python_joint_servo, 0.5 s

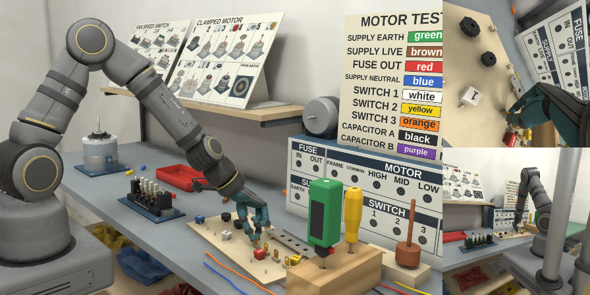R joints -12 27 -34 121 -39 0 27, 469 -184 36, -12 -36 -93, 98 -17 -7, 0, tips 13 32 105, 14 44 105, 5 37 62. Torso joints 503. Base. Camera -135 -810 442, 61 76 -23, 78 -63 0
arm.servo_j([-0.214, 0.469, -0.593, 2.107, -0.681, 0.005, 0.467])
arm.gripper.move(0.000)
arm.move_thumb(0.013, 0.032, 0.105)
arm.move_index(0.014, 0.044, 0.105)
arm.move_middle(0.005, 0.037, 0.062)
torso.move(0.503)
base.move(0.000, 0.000, 0.000)

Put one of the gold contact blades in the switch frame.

arm.servo_j([-0.308, 0.336, -0.632, 2.151, -0.702, 0.101, 0.477])
arm.move_thumb(0.014, 0.037, 0.102)
arm.move_index(0.014, 0.038, 0.103)
arm.move_middle(0.006, 0.037, 0.059)
